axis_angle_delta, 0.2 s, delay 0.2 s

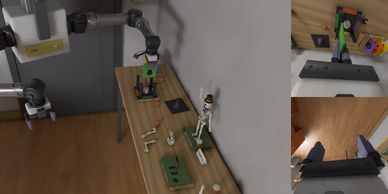R 579 -204 268, 0 0 -100, 0 100 0, 94. L 417 524 242, 0 0 -100, -93 37 0, 3. Base. Camera 1575 -401 1166, -62 49 -62, 57 82 7

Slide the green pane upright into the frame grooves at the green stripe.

right position: 0.0 0.0 0.0
left position: 0.3 -0.4 -2.1; rotation: -0.43 -0.67 0.61 0.1; gripper: 0.0
base: 0.0 0.0 0.0
